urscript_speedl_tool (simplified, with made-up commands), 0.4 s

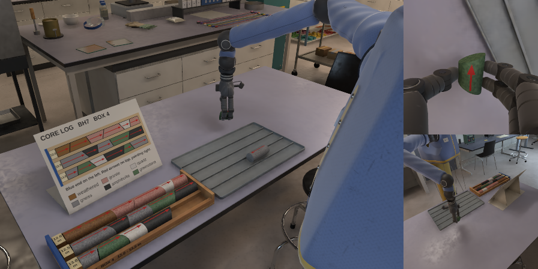R 114 763 1492, 0 100 1, 13 1 -99, 36, tips 0 -30 176, 15 28 178, -15 29 178. Base. Camera 857, 0 51 86, 100 0 0

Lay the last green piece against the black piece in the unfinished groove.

speedl(in_tool([-0.092, 0.195, -0.045, 0.00, 0.00, -0.21]), a=5)
rq_move(220)
set_thumb([0.000, 0.000, 0.000])
set_index([0.000, 0.000, 0.000])
set_middle([0.000, 0.000, 0.000])
set_base([0.000, 0.000, 0.000])
